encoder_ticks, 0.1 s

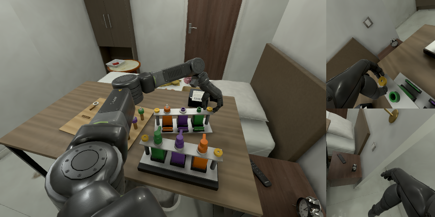R joints 15 119 15 121 108 -67 38, 365 -335 1191, 0 0 -100, 100 0 0, 96, tips 15 -12 123, 21 106 124, 4 106 125, -13 107 122, -28 104 102. L joints 83 59 -76 70 110 -69 -49, 552 371 969, -1 1 -100, -58 82 1, 30, tips 15 -24 125, 24 -69 126, 6 -69 126, -9 -40 66, -21 -39 59. Torso joints 294. Base. Head 54 37. Camera 63 70 1397, 44 65 -62, 81 -59 -3
2213,3402,2223,3428,3272,1288,2479,96,15,-12,123,21,106,124,4,106,125,-13,107,122,-28,104,102,2988,2721,1187,2839,3302,1262,1487,30,15,-24,125,24,-69,126,6,-69,126,-9,-40,66,-21,-39,59,294,0,0,2048,2662,2470

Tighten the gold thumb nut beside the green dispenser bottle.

2212,3401,2222,3428,3272,1288,2479,96,15,-12,123,21,106,124,4,106,125,-13,107,122,-28,104,102,2997,2787,1150,2998,3134,1399,1861,30,15,-24,125,24,-69,126,6,-69,126,-10,-40,65,-21,-39,59,294,0,0,2048,2662,2470
